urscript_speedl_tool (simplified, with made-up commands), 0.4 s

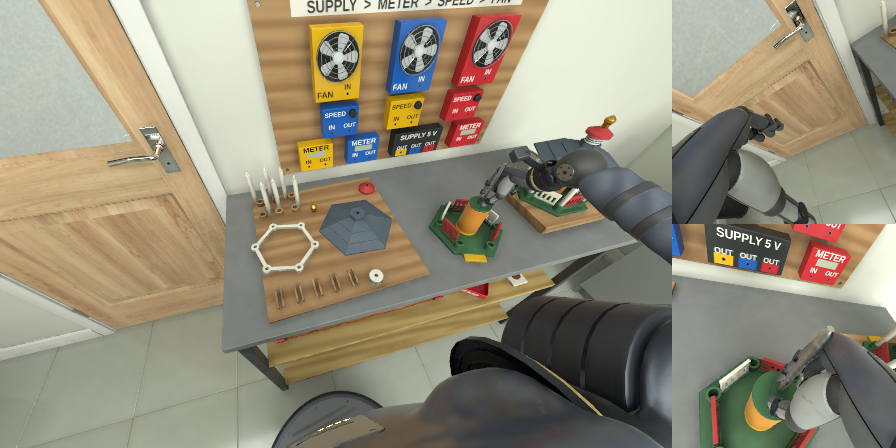R 402 468 493, -31 95 3, 19 3 98, 6, tips 16 31 124, 16 59 125, 6 45 63, -10 43 56, -22 42 51. L -462 285 121, 0 100 0, 41 0 -91, 96, tips 15 12 123, 21 -106 124, 4 -106 125, -13 -107 122, -28 -104 102. Base. Camera 598, 0 76 65, 100 0 0

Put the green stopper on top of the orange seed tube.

right: speedl(in_tool([-0.011, 0.001, 0.031, 0.00, 0.00, 0.00]), a=5)
right: rq_move(255)
right: set_thumb([0.000, 0.000, 0.000])
right: set_index([0.000, 0.000, 0.000])
right: set_middle([0.000, 0.000, 0.000])
right: set_ring([0.000, 0.000, 0.000])
right: set_little([0.000, 0.000, 0.000])
left: speedl(in_tool([0.000, 0.000, 0.000, 0.00, 0.00, 0.00]), a=5)
left: rq_move(0)
left: set_thumb([0.000, 0.000, 0.000])
left: set_index([0.000, 0.000, 0.000])
left: set_middle([0.000, 0.000, 0.000])
left: set_ring([0.000, 0.000, 0.000])
left: set_little([0.000, 0.000, 0.000])
set_base([0.000, 0.000, 0.000])
